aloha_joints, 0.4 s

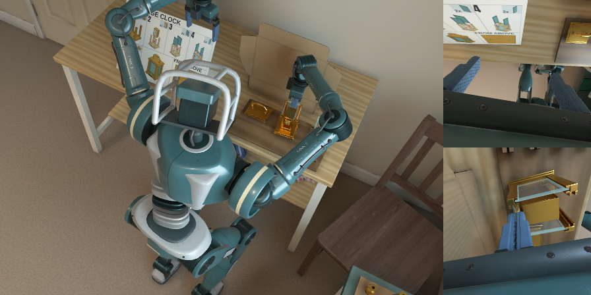R joints 115 17 -115 76 -62 80 -56, 525 -80 130, 0 0 -100, -95 -30 0, 2. L joints -20 140 40 85 136 -101 27, 416 298 347, 0 0 -100, 0 -100 0, 110. Torso joints 262. Base. Camera -536 -485 1401, 46 32 -83, 62 -79 4
[-0.350, 2.449, 0.706, 1.485, 2.378, -1.762, 0.467, 1.00, 2.014, 0.295, -2.011, 1.330, -1.077, 1.404, -0.977, 0.02, 0.262, 0.000, 0.000, 0.000]

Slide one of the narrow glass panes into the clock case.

[-0.350, 2.449, 0.706, 1.486, 2.378, -1.762, 0.468, 1.00, 2.016, 0.291, -2.032, 1.334, -1.067, 1.385, -0.982, 0.00, 0.262, 0.000, 0.000, 0.000]
